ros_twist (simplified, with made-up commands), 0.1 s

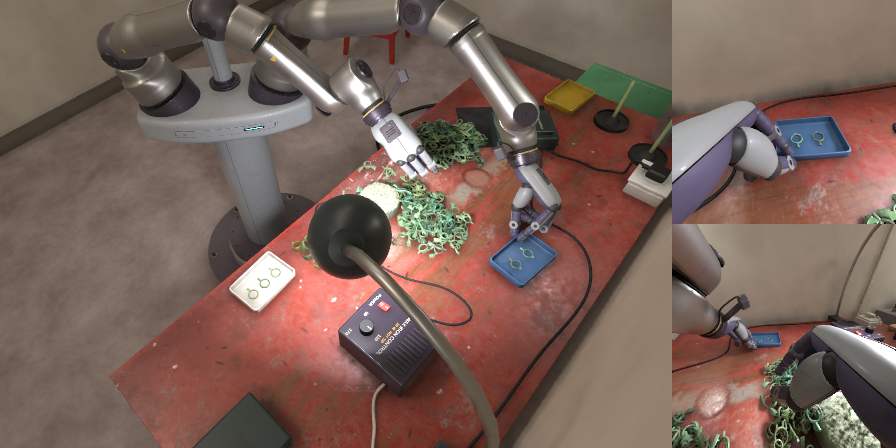R 414 487 101, 4 56 -83, 98 13 14, 0, tips 17 35 137, 24 67 138, 5 36 98, -11 31 88. L 562 667 17, 38 -33 -87, -68 -74 -1, 0, tips 18 -41 137, 23 -56 138, 5 -36 97, -11 -29 83. Camera 1075 261 817, -60 1 -80, 9 99 -6

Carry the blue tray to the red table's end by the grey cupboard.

right_twist: {linear: {x: 0.000, y: 0.000, z: 0.000}, angular: {x: 0.00, y: 0.00, z: 0.00}}
right_gripper: {position: 0.000}
right_thumb: {thumb_x: 0.000, thumb_y: 0.000, thumb_z: 0.000}
right_index: {index_x: 0.000, index_y: 0.000, index_z: 0.000}
right_middle: {middle_x: 0.000, middle_y: 0.000, middle_z: 0.000}
right_ring: {ring_x: 0.000, ring_y: 0.000, ring_z: 0.000}
left_twist: {linear: {x: -0.013, y: 0.051, z: 0.001}, angular: {x: 0.00, y: 0.01, z: -0.60}}
left_gripper: {position: 0.000}
left_thumb: {thumb_x: 0.000, thumb_y: 0.000, thumb_z: 0.000}
left_index: {index_x: 0.000, index_y: 0.000, index_z: 0.000}
left_middle: {middle_x: 0.000, middle_y: 0.001, middle_z: -0.009}
left_ring: {ring_x: 0.000, ring_y: 0.000, ring_z: 0.000}
